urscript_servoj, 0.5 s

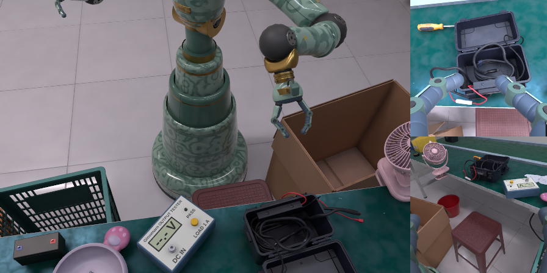R joints 28 30 2 117 107 -87 52, 351 -99 335, 5 97 -24, 100 -6 -3, 83, tips 0 -50 96, 0 49 97. L joints -4 67 27 114 31 -92 132, 354 499 298, 44 61 -66, 69 -70 -19, 23, tips 0 18 96, 0 -16 96. Torso joints 394. Camera 806 612 850, -49 -35 -80, -59 80 1
servoj([0.4901, 0.5270, 0.0326, 2.0350, 1.8661, -1.5169, 0.9048]) # right
rq_move(0) # right
set_thumb([0.000, -0.050, 0.096]) # right
set_index([0.000, 0.049, 0.097]) # right
servoj([-0.0633, 1.1622, 0.4776, 1.9913, 0.5406, -1.6017, 2.2989]) # left
rq_move(186) # left
set_thumb([0.000, 0.018, 0.096]) # left
set_index([0.000, -0.016, 0.096]) # left
set_torso([0.394])

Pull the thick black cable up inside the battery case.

servoj([0.4897, 0.5272, 0.0331, 2.0362, 1.8666, -1.5169, 0.9053]) # right
servoj([0.3264, 1.1416, 0.0026, 1.5554, 0.4137, -1.4922, 2.5256]) # left
rq_move(181) # left
set_index([0.000, -0.017, 0.097]) # left
